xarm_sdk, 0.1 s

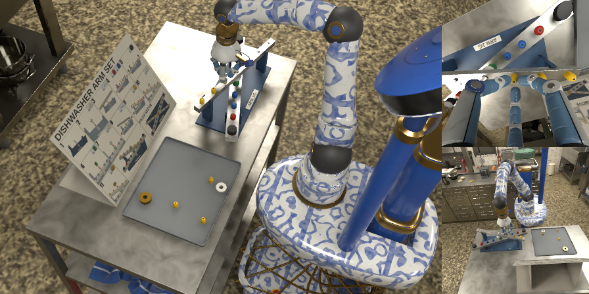R 438 -194 153, -2 2 -100, 78 63 0, 14, tips 0 -17 146, 13 7 146, -12 7 146. Base. Camera 82 838 1360, 18 -53 -83, -93 -37 3
arm.set_servo_cartesian([437.6, -194.4, 153.1, -179.9, -1.2, 129.1])
arm.set_gripper_position(86)
arm.move_thumb(0.0, -16.8, 145.5)
arm.move_index(12.7, 7.0, 145.5)
arm.move_middle(-12.3, 7.3, 145.6)
base.move(0.0, 0.0, 0.0)

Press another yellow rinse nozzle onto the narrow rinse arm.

arm.set_servo_cartesian([433.0, -174.1, 167.6, -179.8, -1.3, 129.1])
arm.set_gripper_position(139)
arm.move_thumb(0.0, -20.0, 146.2)
arm.move_index(17.3, 9.7, 146.2)
arm.move_middle(-17.1, 10.1, 146.3)
base.move(0.0, -0.1, 0.0)
